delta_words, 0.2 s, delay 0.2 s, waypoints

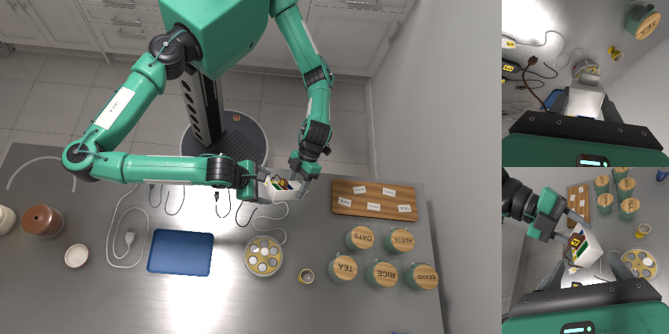R 71 937 358, 65 76 9, 1 11 -99, 84. L 169 1002 374, -25 75 -61, 43 -48 -76, 58. Camera 1231, 2 91 41, 100 -2 0

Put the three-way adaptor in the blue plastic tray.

R left 2 down 5 near 3 tipnear 19 ccw 14 tipleft 2 L right 3 up 4 away 4 tipaway 3 ccw 3 tipright 4 close 10
